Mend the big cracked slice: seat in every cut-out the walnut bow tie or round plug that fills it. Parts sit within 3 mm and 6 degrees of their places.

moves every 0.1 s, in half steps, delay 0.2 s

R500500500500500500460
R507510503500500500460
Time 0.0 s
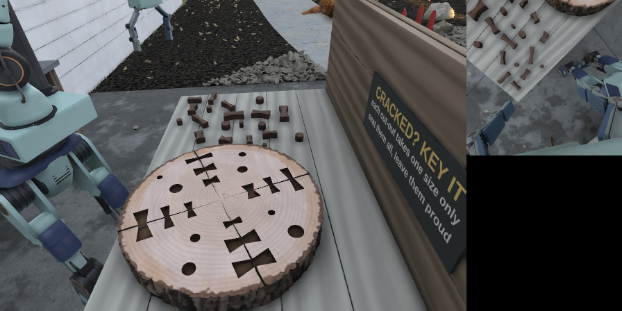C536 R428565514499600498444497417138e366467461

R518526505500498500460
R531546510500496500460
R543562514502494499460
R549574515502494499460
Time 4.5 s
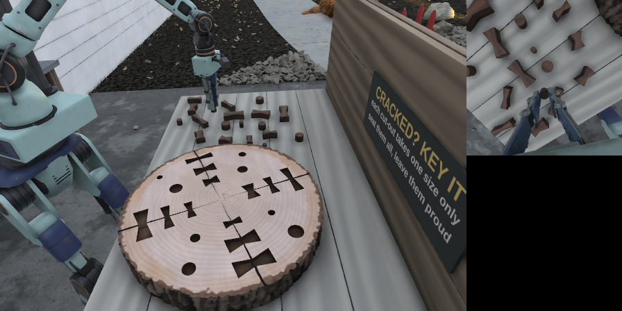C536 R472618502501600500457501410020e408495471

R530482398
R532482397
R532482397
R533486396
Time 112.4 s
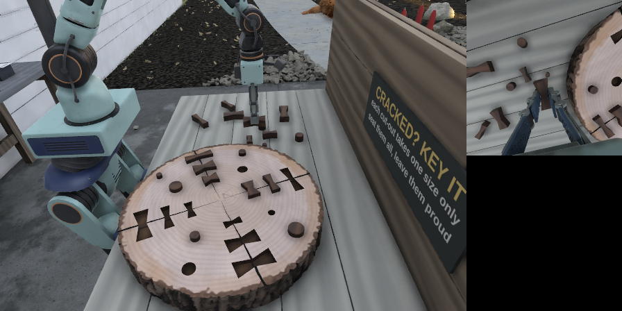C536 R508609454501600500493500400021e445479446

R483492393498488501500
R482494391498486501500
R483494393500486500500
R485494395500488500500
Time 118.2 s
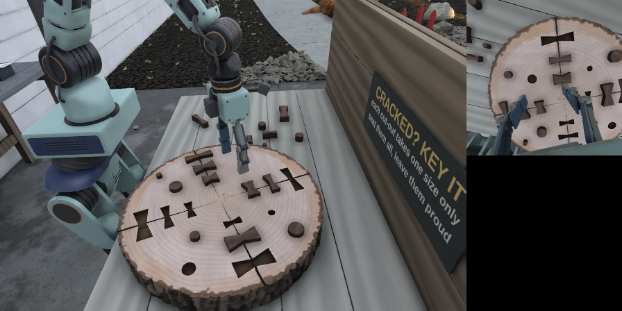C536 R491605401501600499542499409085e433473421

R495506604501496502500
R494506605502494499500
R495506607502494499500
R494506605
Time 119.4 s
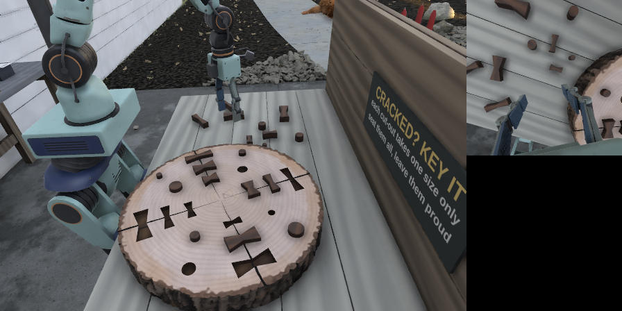C536 R488610471501600499551499414085e435473448

R495518607502496499500
R495518604502494499500
R493520601
R494522603502496499500
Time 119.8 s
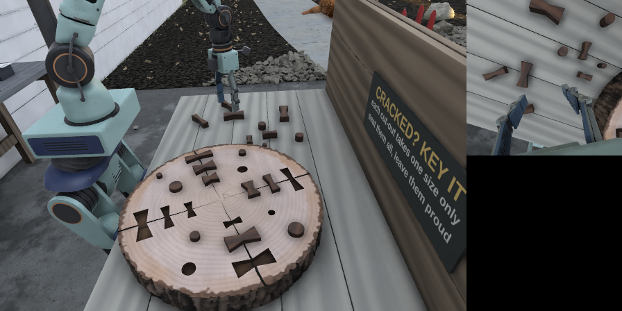C536 R487614494501600499554499416085e439477459

R494524603502496499500
R494526598502496499500
R495528583502496499500
R497526567502496499500
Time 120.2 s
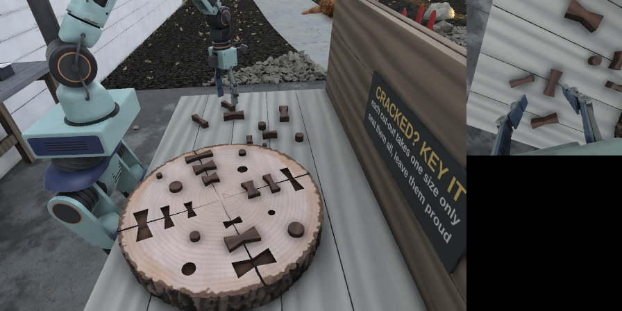C536 R486619517501600499556499417085e442484472

R498522547
R498520530
R499514513
R501508504
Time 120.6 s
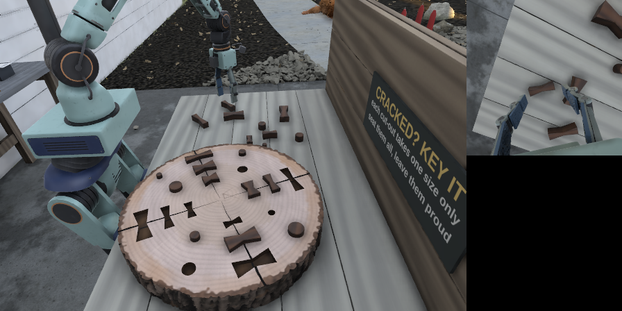C536 R485624530501600499558499419085e444492482

R500504500
hold
hold
hold
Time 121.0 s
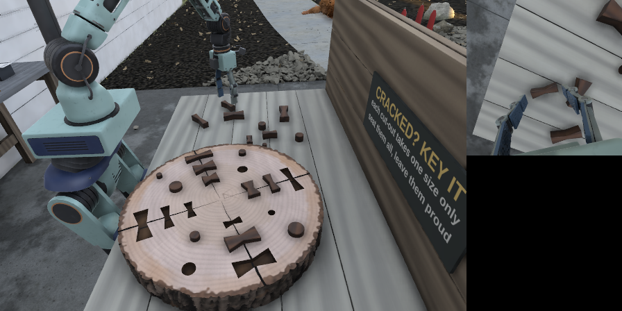C536 R485626531502600500558499418085e445494484

R500516500501498502500
R503530501
R503528501
R500516500
R500508500
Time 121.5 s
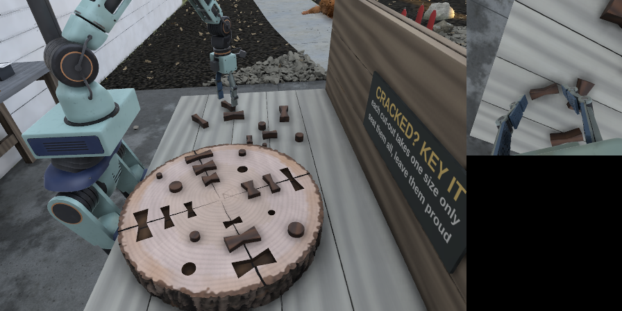C536 R485628531501600500559500419085e447496484

R500504500
R500502500
hold
R500500500500500500460
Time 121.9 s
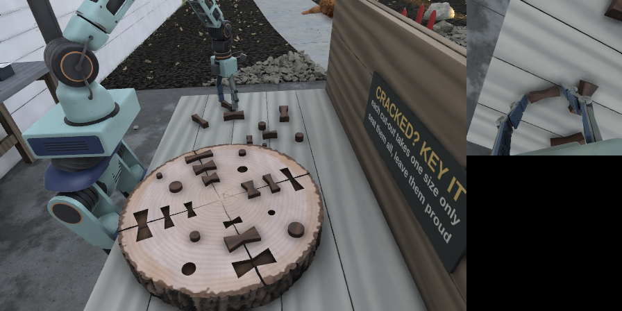C536 R485632531501600500559500419085e448497485

R500500500500500500460
R500500500500500500460
R500500500500500500460
R500500500500500500490
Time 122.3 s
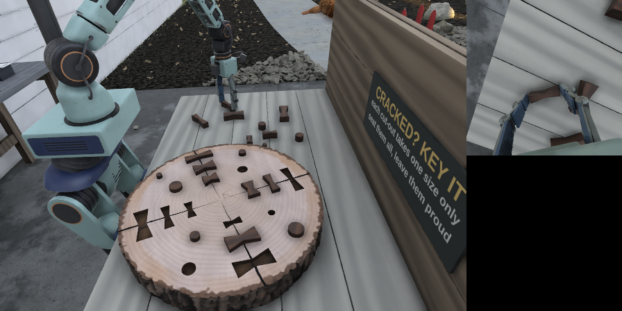C536 R485632531501600500559500419072e448497485

R500500500500500500490
R500500500500500500490
hold
hold
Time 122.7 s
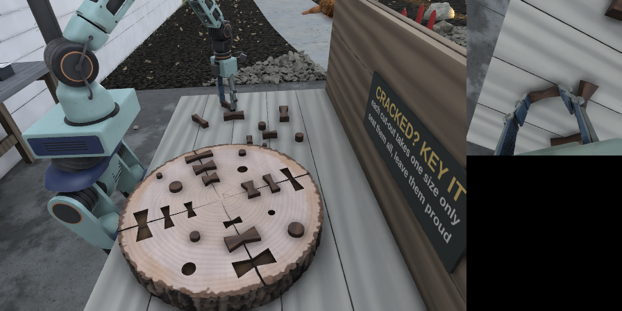C536 R485632531501600500559500419068e448497485

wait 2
R501484490
R499464477
R498452453500502500500
R496454433500504500500
R495456414500504500500
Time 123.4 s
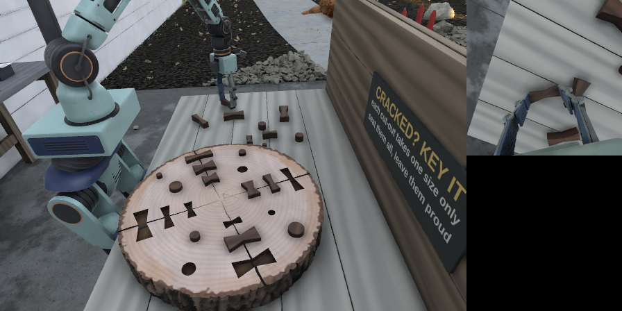C536 R485628529501600500559500419068e446494482

R492460406498504501500
R489464401498506501500
R490468399498506501500
R488472400498506501500
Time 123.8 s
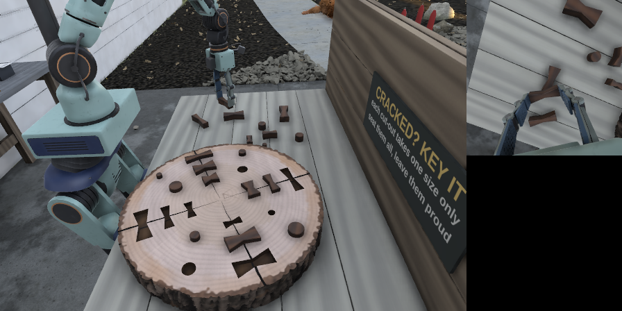C536 R483617508502600501556500417068e441483470

R486474396498506501500
R485476395498506501500
R484478397498506501500
R481480397498506501500
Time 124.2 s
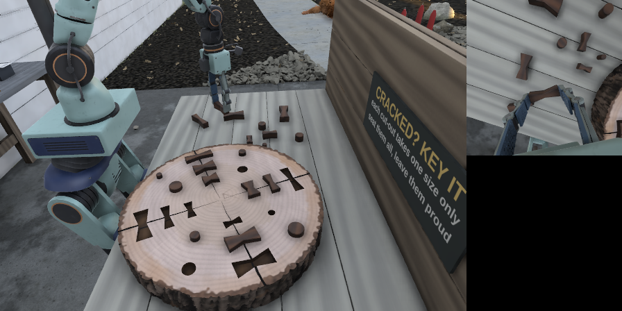C536 R480611486502600501552500414068e434474457

R480480398498504501500
R480482398498504501500
R477484397498506501500
R476486396498506501500
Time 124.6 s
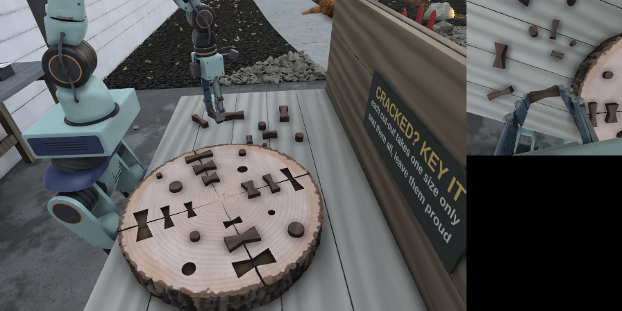C536 R476607463502600501549500413068e425468446

R475488399498506501500
R474488400498506501500
R471490396498506501500
R471492396498506501500
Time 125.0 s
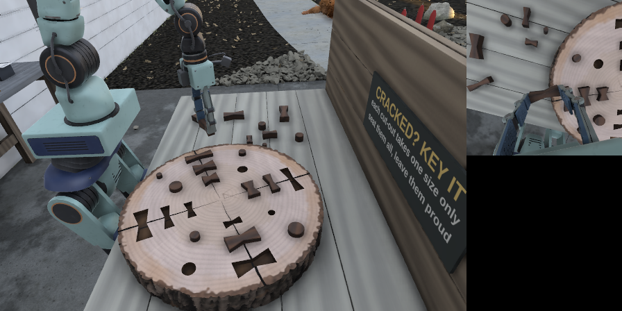C536 R470604441501600501544500410068e417465439

R471494399498506501500
R469494400498504501500
R467496397497504499500
R469500396497506499500
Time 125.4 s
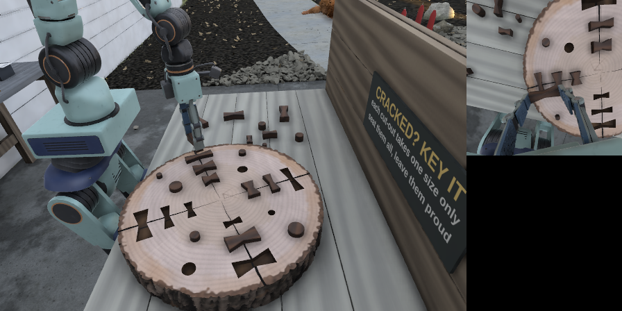C536 R464602418501600501541501409068e411464434

R467502397498506501500
R468506399498506501500
R467510397498506501500
R468518399498506501500
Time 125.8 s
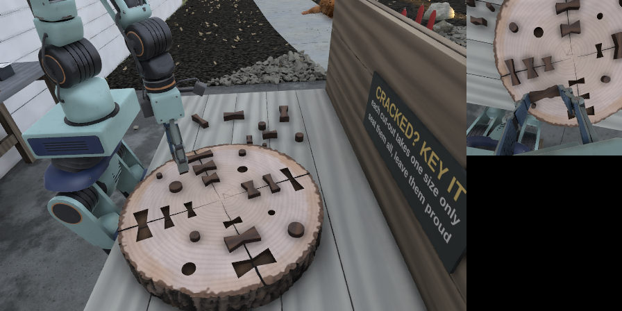C536 R456602396501600501537501407068e410464429

R471526404498504501500
R481534421497504499500
R493536447
R501532473
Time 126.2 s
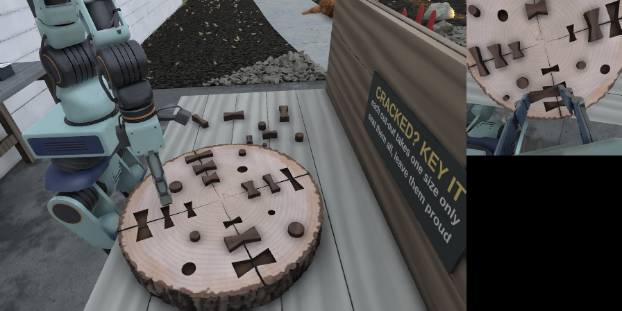C536 R449607374501600501533501406068e416467419

R504524488
R505514497
hold
hold
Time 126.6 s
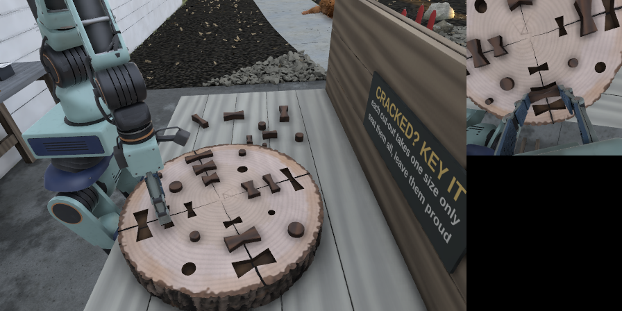C536 R449613369501600500533500406068e421471411

hold
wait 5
R504506502500502500500
R507512503499504503500
R506514501
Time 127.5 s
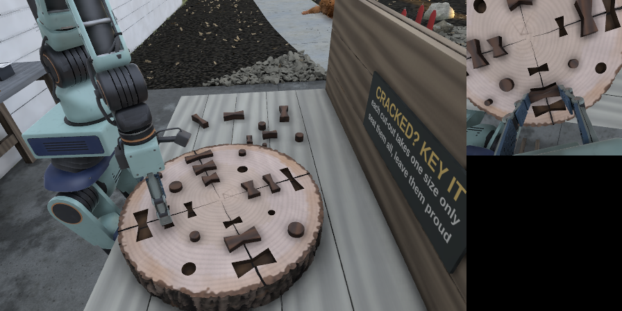C536 R449613369501600500533500406068e422471411

R501512502500500500500
R498512501
R500516500
R500520500
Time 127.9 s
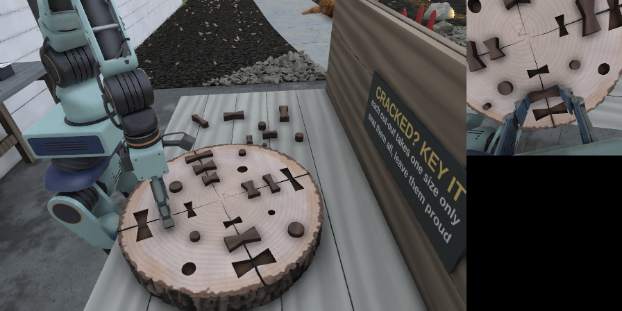C536 R451616369500600500531500405068e424473410

R500518500
R500506500
R500504500
R500502500
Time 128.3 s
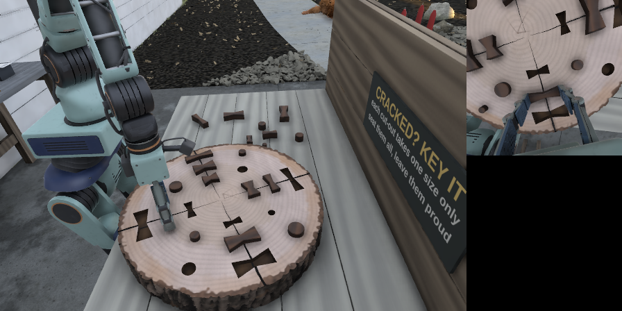C536 R450619369500600500531500405068e426474408

hold
hold
R500502500500500500511
hold
hold
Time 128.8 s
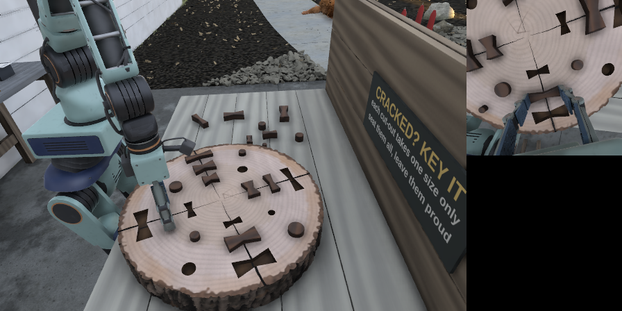C536 R450619369500600500531500405068e425474408

hold
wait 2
R502482506
R504462517
R510454539500502500500
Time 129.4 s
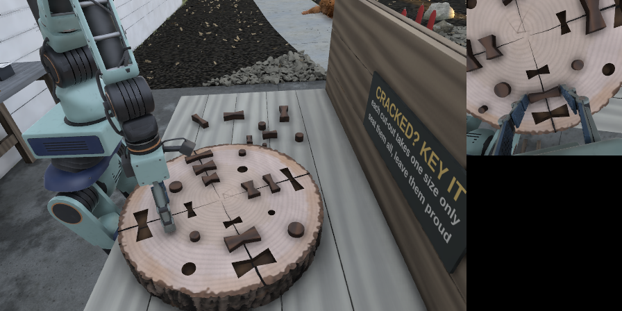C536 R450619369500600500531500405080e426474408

R518456563500504500460
R524464583500506500460
R528472595500506500460
R528482599501506502500
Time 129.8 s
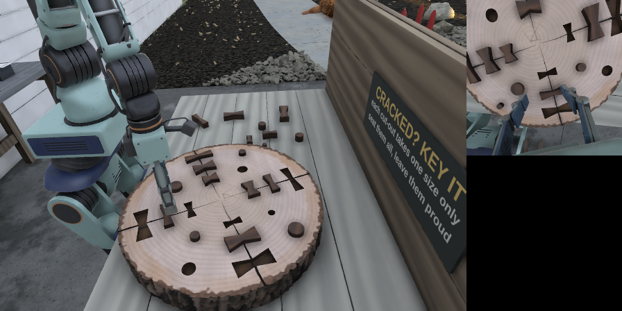C536 R453610377501600500530500405080e420469417

R528490599501506502500
R528496599502506499500
R528498599502506499462
R528500602503506501500
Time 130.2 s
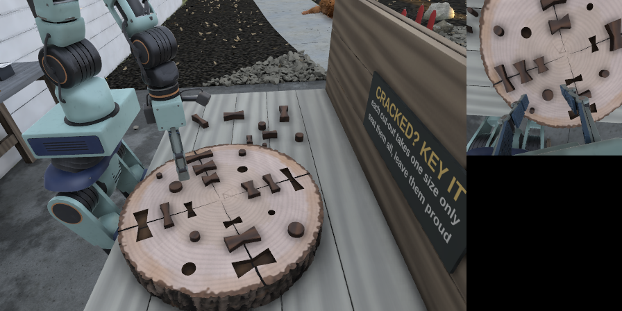C536 R458606396500600499526499403079e415465429

R530502602503506501500
R530506602502506499500
R528508599502506499500
R529510601502508499500
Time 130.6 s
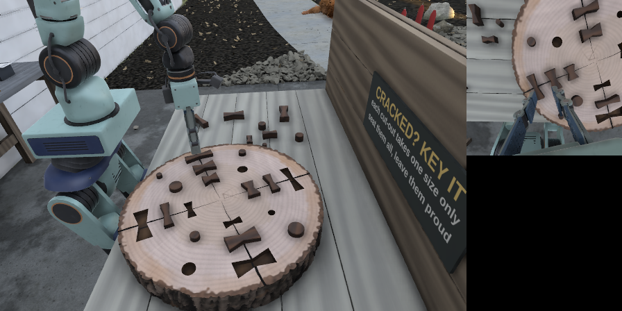C536 R465605421500600499521499402039e415465435

R529510601502508499500
R529514604503506501500
R529514601503506501500
R529516596502506499500
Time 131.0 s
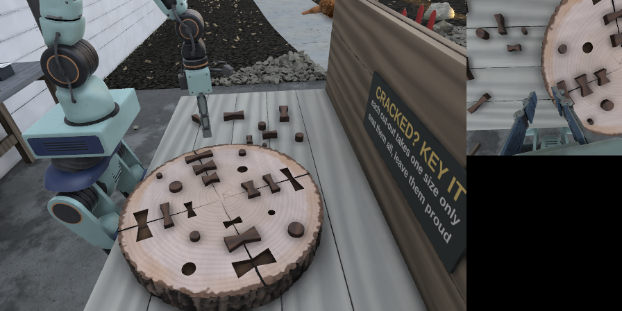C536 R472607443500600499516499401039e421466441

R528516599502506499500
R528518599502506499500
R528520599502506499500
R530522598502506499500
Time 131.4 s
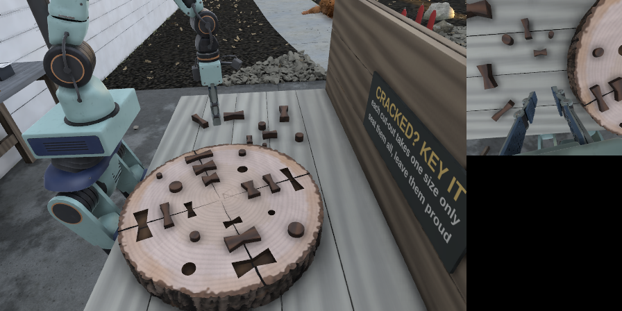C536 R478611465500600499512499401039e429470450

R530524598502506499500
R527528598502506499500
R526530593502506499500
R522530579502504499500
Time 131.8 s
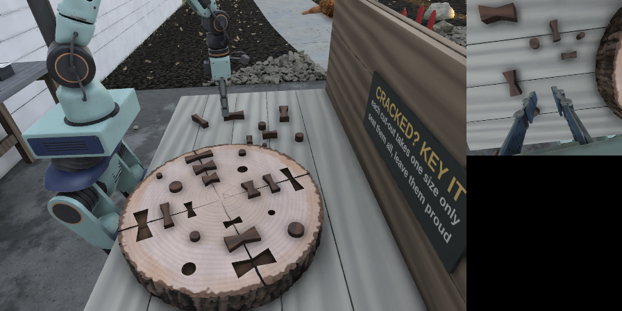C536 R485616487500600499507499400039e437477462

R518530563502502499500
R513526542502502499500
R508522526502502499500
R503514512
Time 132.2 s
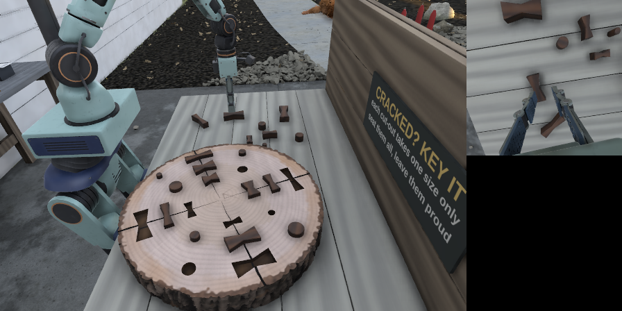C536 R490622505500600499504499400039e443486474

R501508504
hold
hold
hold
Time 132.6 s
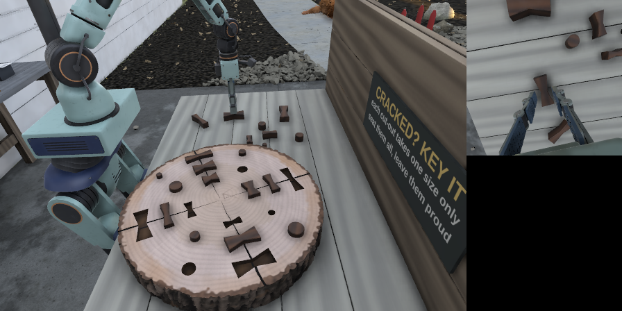C536 R491626509500600499503499400039e445489476

hold
R501514497
R501528497
R502528499
R501518502501500497500
